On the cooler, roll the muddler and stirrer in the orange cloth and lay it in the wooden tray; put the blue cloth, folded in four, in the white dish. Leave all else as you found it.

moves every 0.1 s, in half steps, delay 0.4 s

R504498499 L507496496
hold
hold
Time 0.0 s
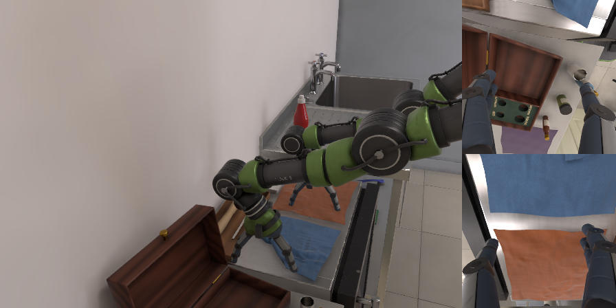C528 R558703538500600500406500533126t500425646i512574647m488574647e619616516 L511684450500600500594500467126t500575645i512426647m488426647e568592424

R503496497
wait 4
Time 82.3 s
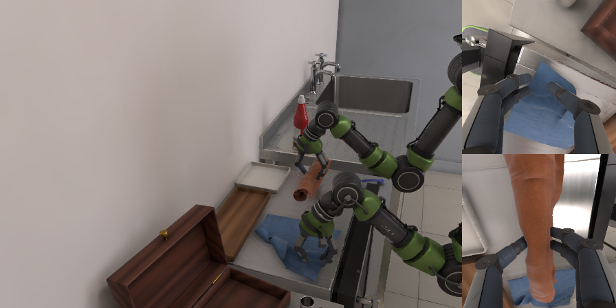C528 R563697576514599494590485460028t500478645i512523646m488522647e640691560 L548704473501600501400501507023t500520645i512481646m488481646e633697450

hold
hold
hold
R477494485502500506500
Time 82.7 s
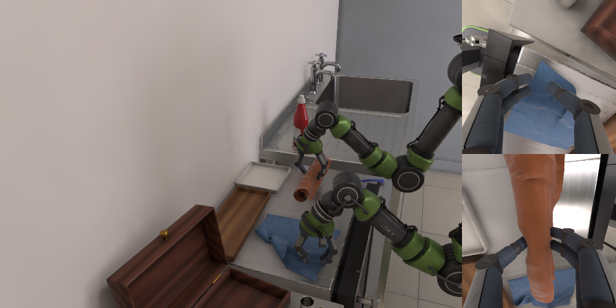C528 R563697576513599494590485460028t500478645i512523646m488522647e640691560 L548704473501600501400501507023t500520645i512481646m488481646e633697450

R450492469505498512500
R416488451507498518500
R392488437509496523500
R377488426509496526500
R372488420510496531500
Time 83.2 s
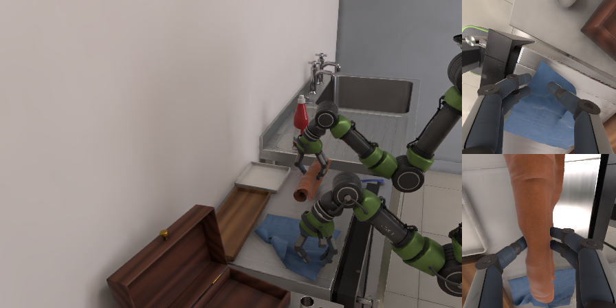C528 R563697576513599494590486459028t500478645i512523646m488522647e640691559 L548704473501600501400501507023t500520645i512481646m488481646e633697450

R372490415510496531500
R374494413512496532500
R374496410512496532500
R374498410512496532500
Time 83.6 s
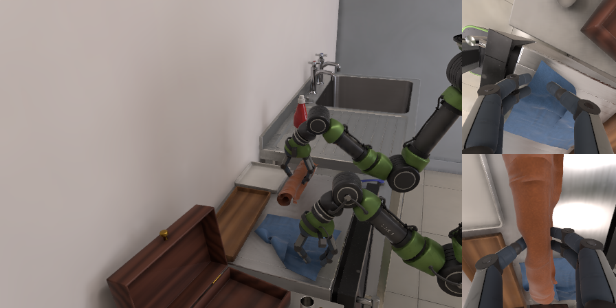C528 R546696567502600498592497461027t500478645i512523646m488522647e633688556 L548704473501600501400501507023t500520645i512481646m488481646e633697450

R374500413512496532500
R373502419510496531500
R371506441511498528500
R373510469508498525500
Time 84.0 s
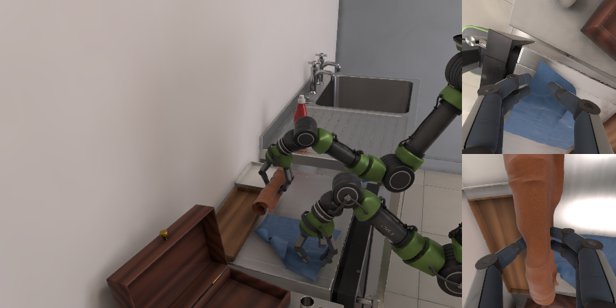C528 R525695553486599505592515463027t500478645i512523647m488522646e625683549 L548704473501600501400501507023t500520645i512481646m488481646e633697450

R388522495506498519500
R411534513505498515500
R448546516
R481550511501500504500
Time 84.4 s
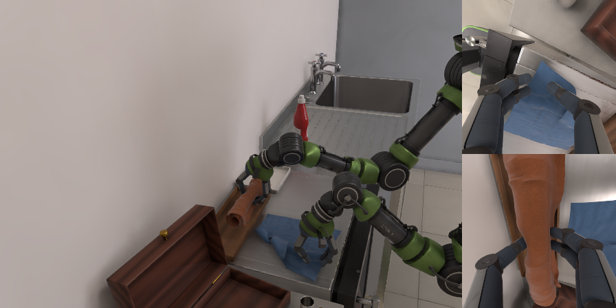C528 R503696540470595510589532466027t500478645i512523647m488522646e616677542 L548704473501600501400501507023t500520645i512481646m488481646e633697450

R508548501500500500500 L503498500
R526540494499500498500
R535532489497500497500
R538526489496500495500
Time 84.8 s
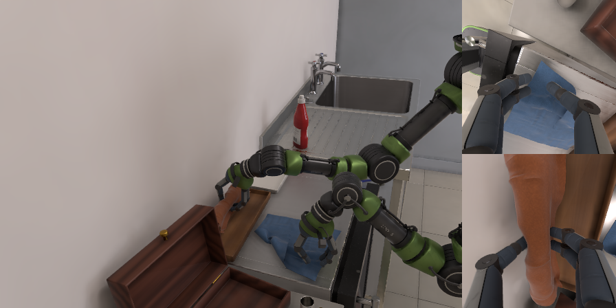C528 R487701539462592513586540468028t500478645i512523647m488522646e608669541 L548704473501600501400501507023t500520645i512481646m488481646e633697450

R535518489
R531514490
R520506493
hold
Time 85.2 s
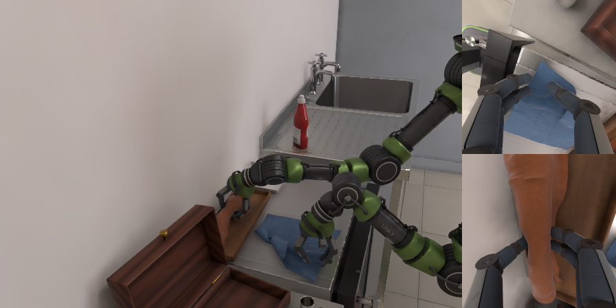C528 R489708539463592513586539468027t500478645i512523647m488522646e610671541 L548704473501600501400501507023t500520645i512481646m488481646e633697450

hold
R503498500502500499500
hold
hold
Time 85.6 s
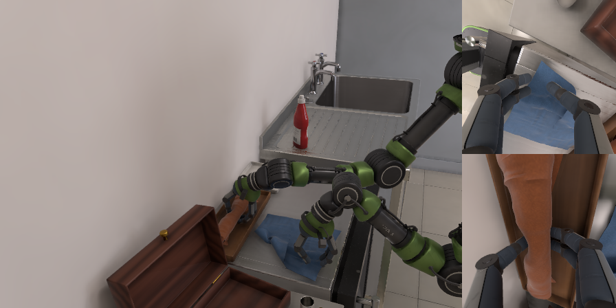C528 R493711537464593511587538467027t500478645i512523647m488522646e614674541 L548704473501600501400501507023t500520645i512481646m488481646e633697450

R501498502498500494500
R501498502495500491500t500511496i500491497m500491497
R501498502494500487500t500501499i500499499m500499499
R501496502494500487500t500494501i500505500m500505500
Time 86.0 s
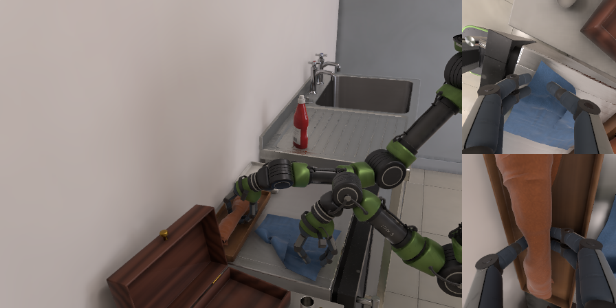C528 R494711537465593512587537468027t500478645i512523647m488522646e614674541 L548704473501600501400501507023t500520645i512481646m488481646e633697450

R501482502t500492501i500506500m500506500
R503468500t500492501i500506500m500507500
R504450502t500496500i500503500m500503500
R507436499499500498500t500499500
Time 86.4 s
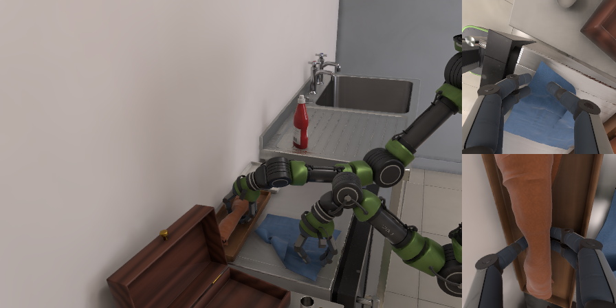C528 R494711537468594511588534467027t500478645i512523647m488522646e612673541 L548704473501600501400501507023t500520645i512481646m488481646e633697450

R525436495497502497500
R551442488498502494500
R588460477496504493500
R622474467495506488500
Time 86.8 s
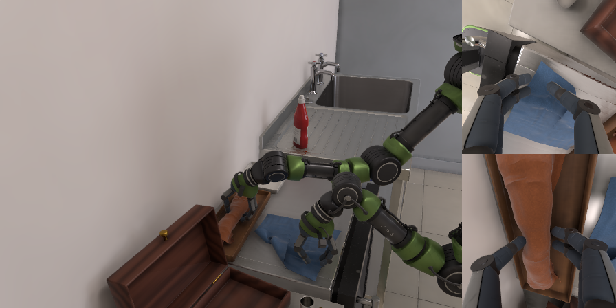C528 R494707537472596509590529467041t500470645i512528646m488528646e610671541 L548704473501600501400501507023t500520645i512481646m488481646e633697450

R645490461493508485500
R657498459494510484500
R661506458493510482500
R662512456494510481500
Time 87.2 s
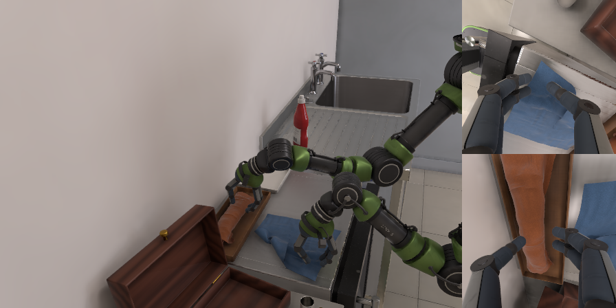C528 R500698535475596507590526465041t500470645i512528646m488528646e612673541 L548704473501600501400501507023t500520645i512481646m488481646e633697450

R662514456494510481500
R662518456494510481500
R661522458493510482500
R657526459493508482500
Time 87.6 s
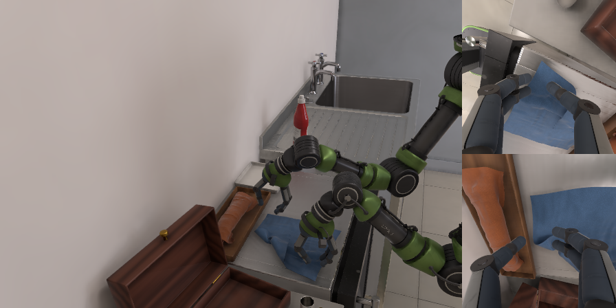C528 R524697528482598505590518460040t500471645i512528646m488528646e626683539 L548704473501600501400501507023t500520645i512481646m488481646e633697450

R638526464495508485500
R613524472497506487500
R574516482
hold
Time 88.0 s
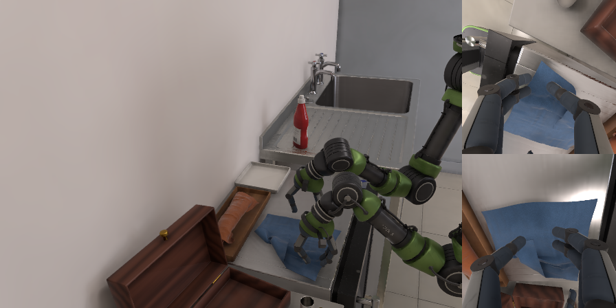C528 R551700521492600502589509455040t500471645i512528646m488528646e640690539 L548704473501600501400501507023t500520645i512481646m488481646e633697450

hold
hold
hold
hold
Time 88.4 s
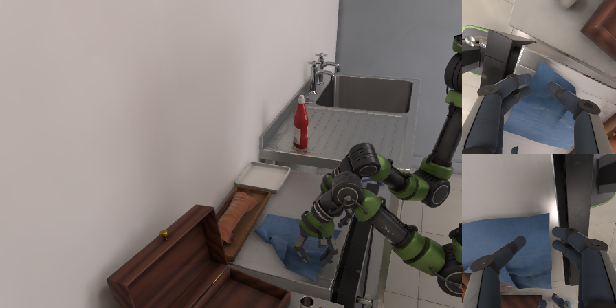C528 R569703516498600500588502452040t500471645i512528646m488528646e652694541 L548704473501600501400501507023t500520645i512481646m488481646e633697450

R500520500499500496500t500505500i500495500m500493500 L501518502497500497500
R500538500498500494500m500491500 L501538502496500495500
R497554500496500493500t500505500m500496500 L501554502495502494500
R497556500t500505500i500496500m500496500 L501554502
R500546500497498497500t500505500i500496500 L501544502
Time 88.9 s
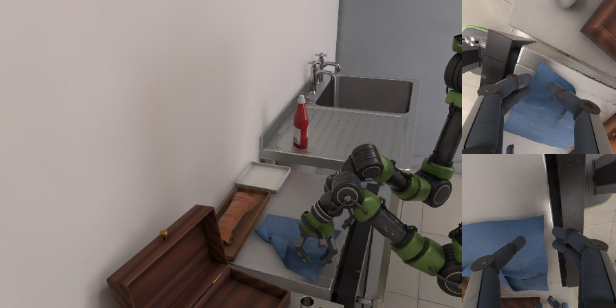C528 R572704516499600500587500451040t500471645i512528646m488528646e652694541 L548704473501600501400501507023t500520645i512481646m488481646e633697450

R501534502i500496500 L503532500
Rt500504499m500497500 L503518500
Rt500501500i500498500m500499500
R503508500t500503500i500498500m500498500
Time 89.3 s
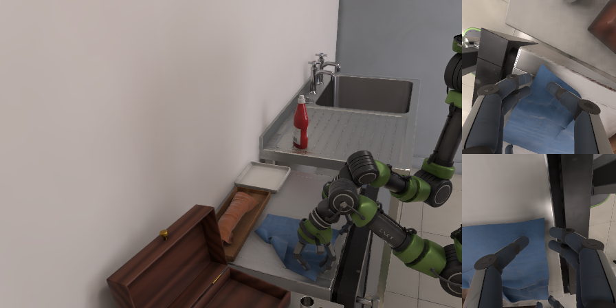C528 R571710516503600499587497451030t500476645i512524646m488522646e653695542 L548710473504600499400504508023t500520645i512481646m488481646e635697450

Rt500498501i500501500m500501500
Rt500501500i500498500m500498500
Rt500497501i500500501m500501500
Rt500502501i500496500m500496500 Lt500498500i500502500m500503500
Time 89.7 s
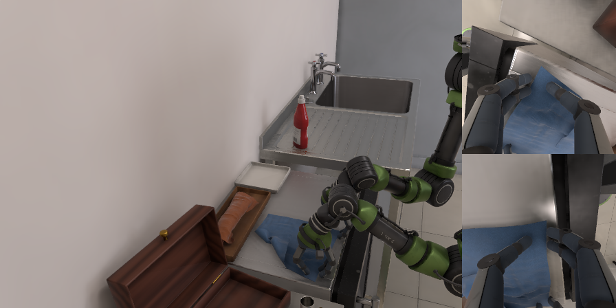C528 R571715516503600498588497452021t500481645i512520646m488519646e655695543 L548714473503600498400503508022t500520645i512481646m488481646e637697449

Ri500495500 Lt500494499i500505499m500506499
R504508499i500494500 Lt500491497i500508498m500508498
Rt500502501i500495500m500496500 Lt500492498i500507498m500507498
Rt500502501i500495500m500496500 Lt500494498i500506498m500506498
Ri500495500 L503504500i500504499
Rt500502501i500495500m500496500 Lt500497500i500503500m500503500
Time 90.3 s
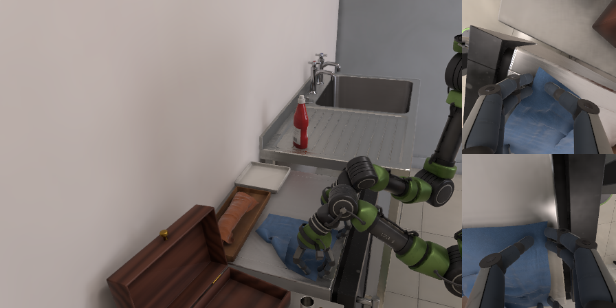C528 R571715516503600498588497452014t500484644i512516647m488516646e655695543 L548715473503600498400503508015t500515644i512483646m488484646e637697449

Rt500502501i500495500m500496500
Rt500502501i500495500m500496500 Li500502500m500502500
Rt500502501i500495500m500496500 Lt500498500i500503499m500503499
Rt500502501i500495500m500496500
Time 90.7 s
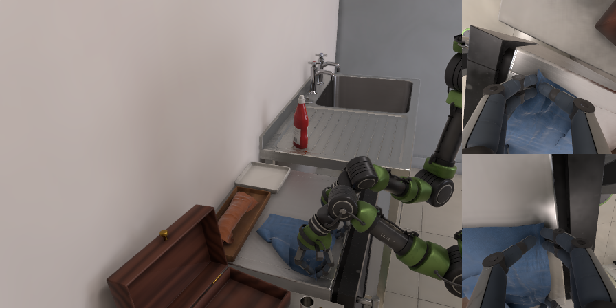C528 R571715516503600498588497452006t500488644i512511647m488512646e655695543 L548715473504600498400504508001t500508641i512490644m488490644e637698449

Rt500502501i500495500m500496500 Lt500498500
Rt500497501i500495500m500496500 Lm500503500
Rm500495500
Rm500495500 Li500503500
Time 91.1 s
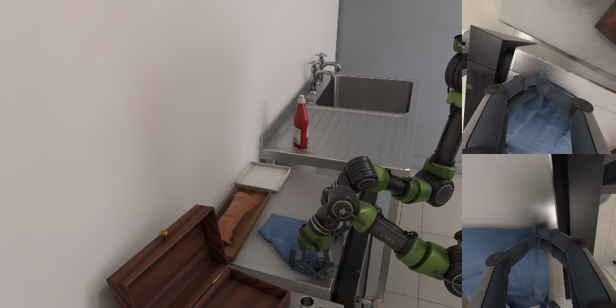C528 R571715516503600498588497452000t500491644i512506647m488508646e655695543 L548715473504600498400504508000t500507641i512491644m488491644e637697449

Rt500501500i500498499m500499499 Lt500497499i500504499m500503499
Rt500505499i500495498m500497498 Lm500503499
Rt500509496i500492496m500494496
Rt500510496i500490496m500492496
hold
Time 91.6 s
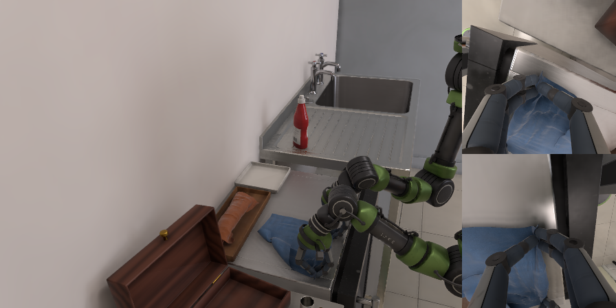C528 R571715515503600498588496452000t500490645i512503647m488504647e655695543 L548715473504600498400504508000t500507642i512491645m488492644e637697449

Ri500491496
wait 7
R500502503500500500500 L500498500
R494488505501500502500 L494484505501500502500
R487468509502500506500 L487464509502500506500
R478442514503500510500 L478440514503500510500i500504499m500504499
R475426516505500512500 L475428516505500512500
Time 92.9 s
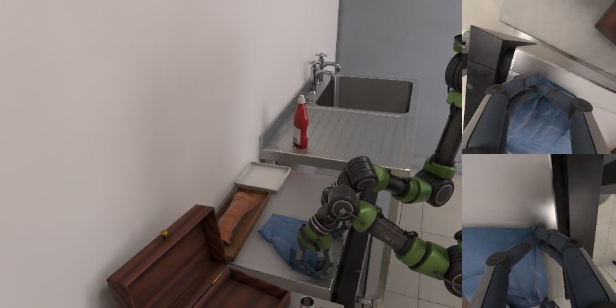C528 R571715515503600498588496452000t500491644i512502647m488504646e655695543 L548715473504600498400504508000t500506642i512491645m488492644e637697449

R477428517505500512500 L476428515505500512500
R480440514 L480442514503500510500t500496499
R489464509502500506500 L488462508
Li500504499
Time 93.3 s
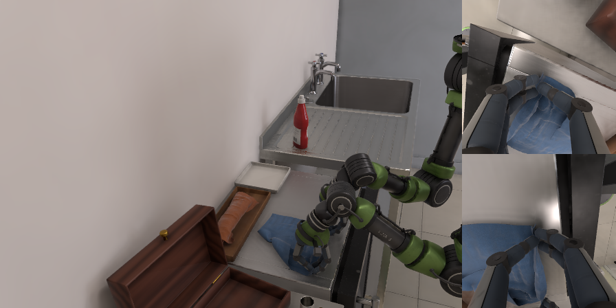C528 R569711517501600499588499452000t500492644i512503647m488504646e653695542 L546711474502600499400502508000t500506642i512492644m488493644e634697450

R500494503501500502500 Lm500504499
hold
Lt500495498i500505498
Lm500505498
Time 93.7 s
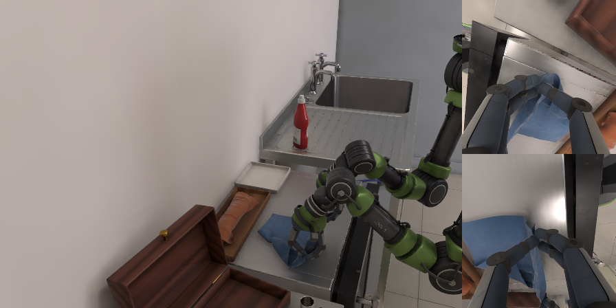C528 R565701519496600501588504452000t500492644i512503647m488504646e648693541 L542701476496600501400496508000t500506642i512492645m488493645e629696452

R495486507503500503500 L494486508503500503500
R483468517504500507500 L483468517504500507500
R468442530505500512500 L469442532506500513500
R456420540506500516500 L457420542507500518500
R448406550508500519500 L448406550508500519500
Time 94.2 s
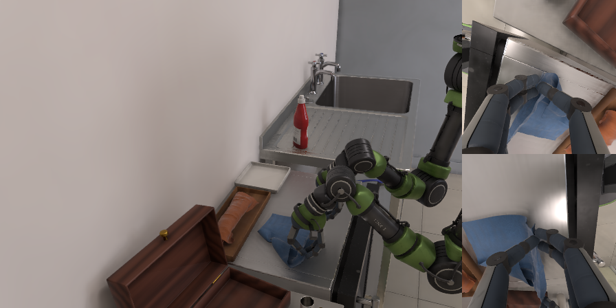C528 R565700519495600502588505452000t500492644i512503647m488504646e648693540 L542700476496600501400495508000t500506643i512492645m488493645e628696452

R445400555508500522500 L443400554510500521500
R443400559510502521500 L440400556510500521500
R441400561508502519500 L438400560508500519500
R440402562508500519500 L440402562507500518500
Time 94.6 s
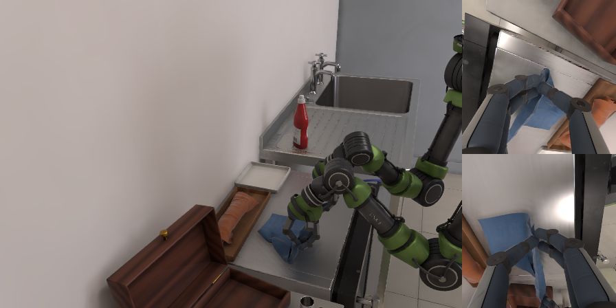C528 R560693523490599504587511452000t500492644i512503647m488504646e644692540 L537693480490599504401489508000t500506643i512492645m488493645e623695455

R438404563507500518500 L438404563507500518500
R444414558507500515500 L444414558506500516500
R453428550506500513500 L453426550506500513500
R470450533 L470448533503500510500
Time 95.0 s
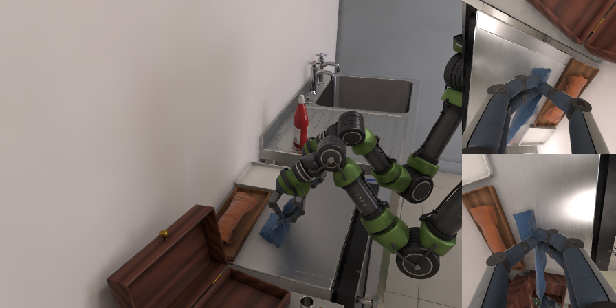C528 R550677532479597508585523453000t500492644i512503647m488504646e634688539 L527677490479597509403478507000t500506643i512492645m488493645e610690461

R484472519502500506500 L486470517
hold
L501496502
R503498500
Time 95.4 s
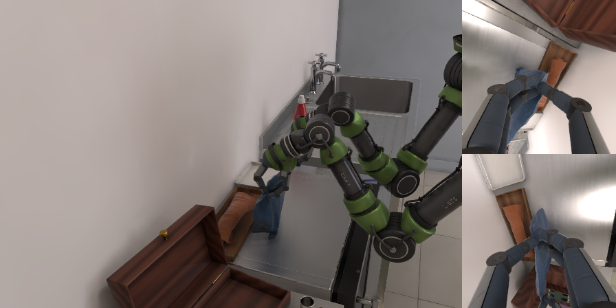C528 R540662542471595512583532454000t500492644i512503647m488504646e624682540 L517663499471595512405470506000t500506643i512492645m488493645e598683469

hold
hold
R518512493499500498500 L516514491499500498500
R533528483498500494500 L533530483498500494500
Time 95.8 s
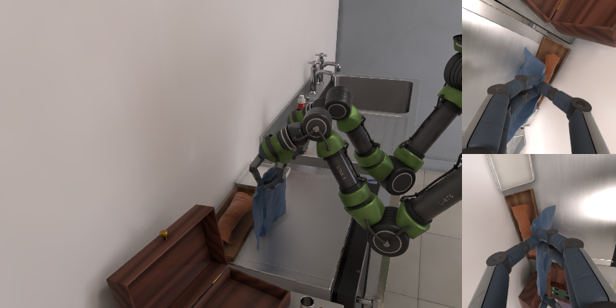C528 R538659544468594513582534454000t500492644i512503647m488504646e622680541 L514659501468594513406467506000t500506643i512492645m488493645e596681470

R555550472496500493500 L553550470497500490500
R568564463495500488500 L568560463495500488500
R577572458493500485500 L576570459493500485500
R580574458492500481500 L580574458493500482500
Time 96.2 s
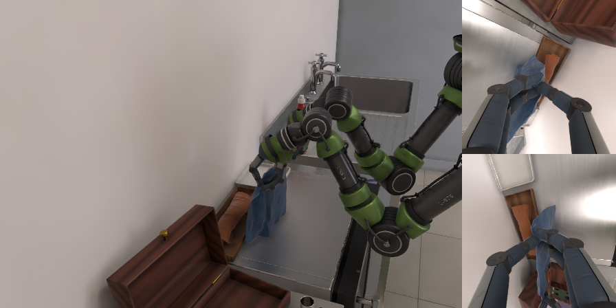C528 R538659544468594513582534454000t500492644i512503647m488504646e622681540 L515659501468594513406467506000t500506643i512492645m488493645e597681470

R580576458492500478500 L580576455492500478500
R580576458491500477500 L580576455491500477500
R579576457489500475500 L580576455488500473500
R577572458488500473500 L577574458488500473500
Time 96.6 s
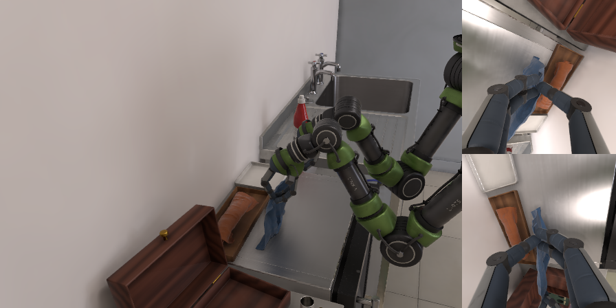C528 R548669539474596510584528453000t500492644i512503647m488504646e631686540 L524669496474596511404473507000t500506643i512492645m488493645e605687466

R568564463489500475500 L568564463489500475500
R556552470492500478500 L556552470490500479500
R537534482494500484500 L537532482493500485500
R521518490 L521516490
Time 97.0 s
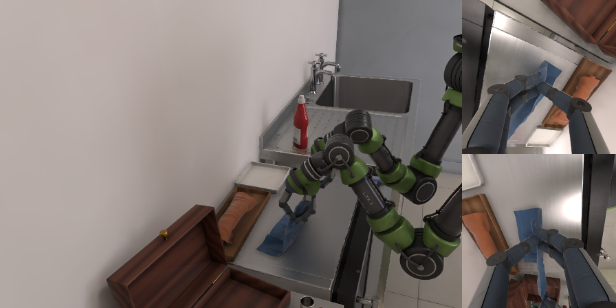C528 R561682531486599505587515452000t500492644i512503647m488504646e641691540 L537682489486599506401486508000t500506643i512492645m488493645e616692460

R507506496497500497500
hold
R503498500
hold
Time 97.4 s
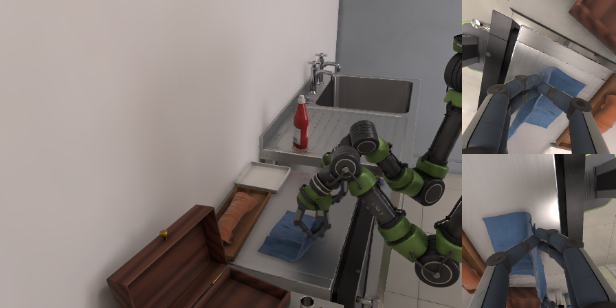C528 R571691526498600501588502452000t500492644i512503647m488504646e647693541 L547691483498600500400498508000t500506643i512492645m488493645e623695456

R501498502 L501498502
R491500508499500498500 L492498506500506500500
R475500516499500496500 L481500511500510497500
R457502526498500491500 L469500519499512493500
R442502534495500488500 L457502524498508491500
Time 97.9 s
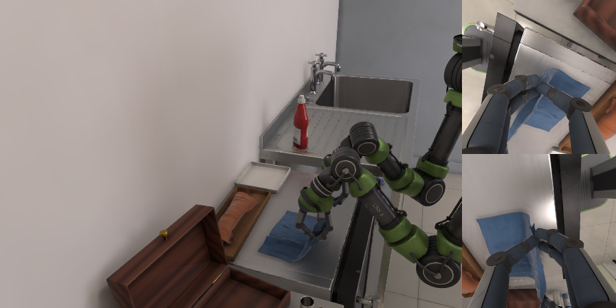C528 R571692525500600499588500452000t500492644i512503647m488504646e647693542 L548692483500600499400500508000t500506643i512492645m488493645e624695456

R432508540494500487500 L449502530499504490500
R429514543494500487500 L446504533498504488500
R429522543494498487500 L442508534498504488500
R432530540494498487500 L439516536497504487500
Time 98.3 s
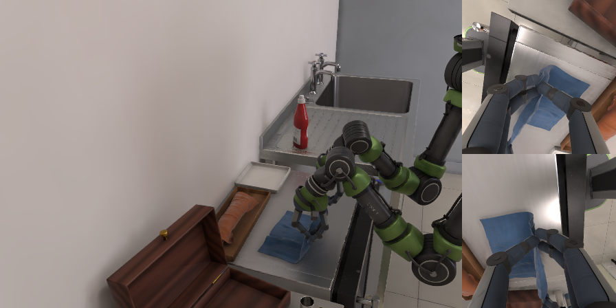C528 R567692528503600499588497452000t500492644i512503647m488504646e644692542 L545692485502600499401502513000t500506643i512492645m488493645e621694457

R437538538494500487500 L433530539495504485500
R442542534495500488500 L430542541494504484500
R451546529495500491500 L435550537494504487500
R458548525496500493500 L442554534494504490500
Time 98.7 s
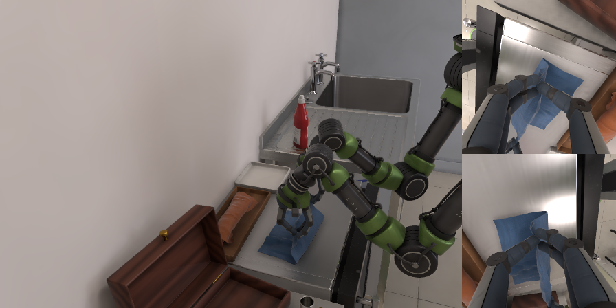C528 R555695534512599495587488453000t500492644i512503647m488504646e634688543 L536693490509600498402509515000t500506643i512492645m488493645e611690461

R467548520496500493500 L454556526495504491500
R473546518 L463556521496502493500
R478540514497500497500 L470552517498502494500
R483536511497500497500 L478544514497502497500
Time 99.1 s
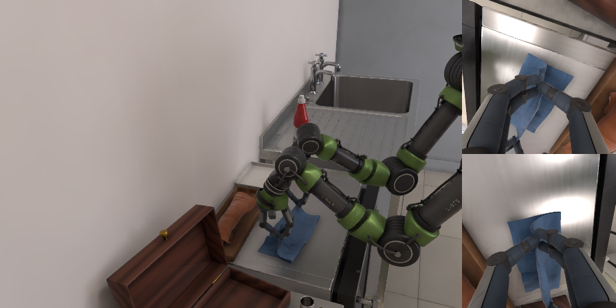C528 R546701539518598493586481453000t500492644i512502647m488504646e627684546 L526699496517598495403518517000t500506643i512492645m488493645e601685466

R488524508 L485528510499502498500
L494514505
hold
hold
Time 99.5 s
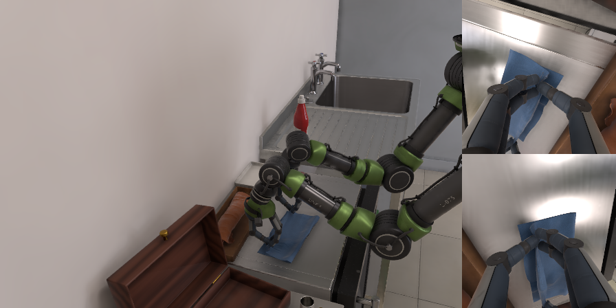C528 R541710542522597491585476454000t500492644i512502647m488504646e624683547 L518709500523597491405524518000t500506643i512492645m488493645e596682468

hold
Rt500508497i500493496m500494497 Lt500496499i500504499m500504499
Rt500500499i500502499m500502499 Lt500503501i500498500m500497500
Rt500490501i500512500m500512500 Lt500512502i500490501m500489501
